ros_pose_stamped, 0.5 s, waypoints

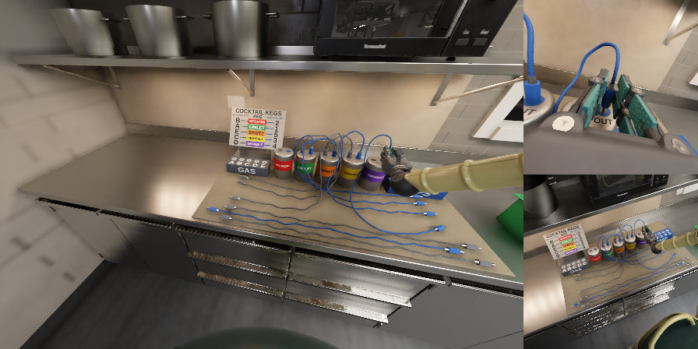R 897 -468 211, 98 -17 0, -17 -98 -2, 18. Base. Camera 137 10 604, 80 10 -60, 13 -99 0
pose: {position: {x: 0.8972, y: -0.4677, z: 0.2111}, orientation: {x: 0.704, y: -0.069, z: 0.705, w: 0.054}}
gripper: {position: 0.0181}
base: {forward: 0.0000, left: 0.0000, turn_left: 0.000}

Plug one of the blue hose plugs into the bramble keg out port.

pose: {position: {x: 0.8979, y: -0.4676, z: 0.1898}, orientation: {x: 0.704, y: -0.068, z: 0.705, w: 0.054}}
gripper: {position: 0.0003}
